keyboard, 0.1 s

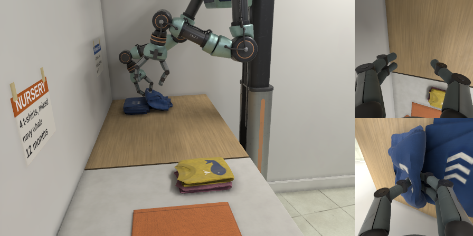R -179 429 1644, 46 89 4, -88 46 -8, 2, tips 0 -10 143, 12 10 145, -12 10 145. L -119 253 1180, -27 96 12, 96 26 8, 71, tips 0 45 146, 12 -43 146, -12 -44 147. Base. Camera 518, -1 33 94, 100 4 0

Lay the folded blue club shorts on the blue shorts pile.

R> a2 x2
